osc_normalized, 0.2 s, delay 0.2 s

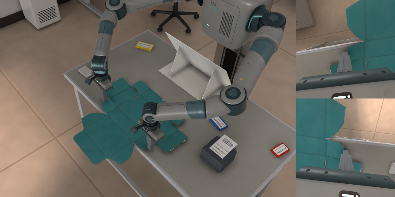R 709 -244 21, 0 -1 -100, -3 -100 1, 0. L 721 153 21, 0 2 -100, -2 -100 -2, 0. Base. Camera 1270 760 1285, -44 -50 -75, -76 65 1

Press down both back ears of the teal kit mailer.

[-0.002, 0.044, 0.071, 0.000, 0.000, 0.000, 1.00, -0.003, -0.045, 0.067, 0.000, 0.000, 0.000, 1.00, 0.000, 0.000, 0.000]
